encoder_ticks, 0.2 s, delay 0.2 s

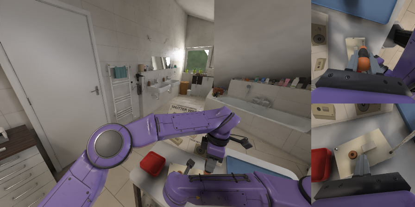R joints 101 21 74 116 17 113 80, 488 -41 56, 65 -21 -73, -31 -95 -1, 0. L joints 124 -11 72 59 96 108 -75, 474 -124 205, 1 0 -100, -97 24 -1, 29. Torso joints 687. Base. Camera 137 21 591, 90 21 -38, 23 -97 0
3193,2283,2885,3372,2243,3335,2954,0,3458,1928,2867,2720,3140,3274,1200,29,687,0,0,2048

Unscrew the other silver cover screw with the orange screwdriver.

3181,2286,2882,3364,2248,3325,2952,0,3457,1911,2853,2694,3154,3279,1919,0,685,0,0,2048
